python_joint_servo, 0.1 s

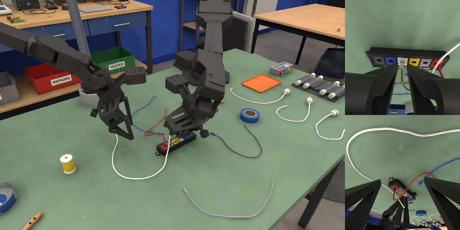R joints 61 23 93 0 37 -7, 317 1 870, 22 41 -89, -92 39 -5, 66. L joints 40 41 67 19 91 -138, 372 123 836, -46 -5 -89, 10 -100 1, 13. Camera 816 -196 1268, -69 46 -56, 54 84 1
right.servo_j([1.069, 0.401, 1.619, 0.006, 0.642, -0.118])
right.gripper.move(0.066)
left.servo_j([0.693, 0.724, 1.174, 0.339, 1.591, -2.405])
left.gripper.move(0.013)

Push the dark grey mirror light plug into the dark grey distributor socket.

right.servo_j([1.069, 0.404, 1.612, 0.005, 0.643, -0.118])
left.servo_j([0.693, 0.724, 1.171, 0.339, 1.594, -2.403])
